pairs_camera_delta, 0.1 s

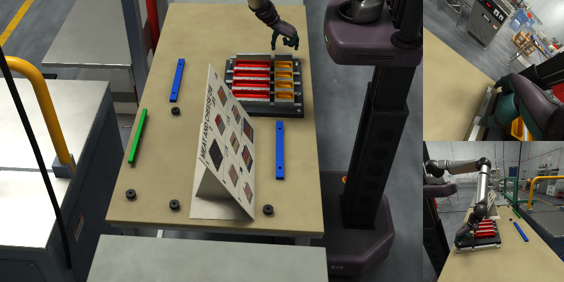R 295 -377 2018, 3 72 70, 100 2 -6, 51, tips 15 2 125, 15 92 125, 7 43 74, -10 40 66, -22 39 60. Base. Camera 2058, -3 -72 -70

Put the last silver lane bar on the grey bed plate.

position x=-1 y=+2 z=+2 grip=+1 thumb thumb_x=+0 thumb_y=+0 thumb_z=+0 index index_x=+0 index_y=+0 index_z=+0 middle middle_x=+0 middle_y=+0 middle_z=-1 ring ring_x=+0 ring_y=+0 ring_z=+0 little little_x=+1 little_y=+0 little_z=+0 | base forward=+0 left=+0 turn_left=+0.0
